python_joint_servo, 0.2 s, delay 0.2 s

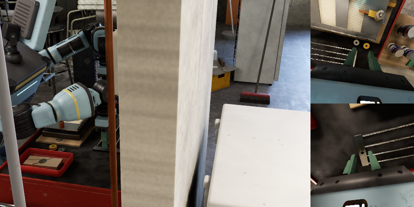R joints 127 31 -88 80 -83 97 -131, 584 -181 39, 0 1 -100, -1 100 1, 36. L joints 147 33 -99 100 116 -93 66, 478 139 115, -1 0 -100, 0 100 0, 36. Torso joints 385. Base. Camera 1052 -1462 798, -20 89 -40, 98 22 1
right.servo_j([2.222, 0.536, -1.537, 1.397, -1.453, 1.696, -2.279])
right.gripper.move(0.036)
left.servo_j([2.569, 0.574, -1.724, 1.738, 2.017, -1.627, 1.146])
left.gripper.move(0.036)
torso.move(0.385)
base.move(0.000, 0.000, 0.000)

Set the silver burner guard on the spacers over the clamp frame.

right.servo_j([2.220, 0.536, -1.538, 1.397, -1.454, 1.695, -2.279])
left.servo_j([2.431, 0.419, -1.774, 1.427, 1.917, -1.566, 0.976])
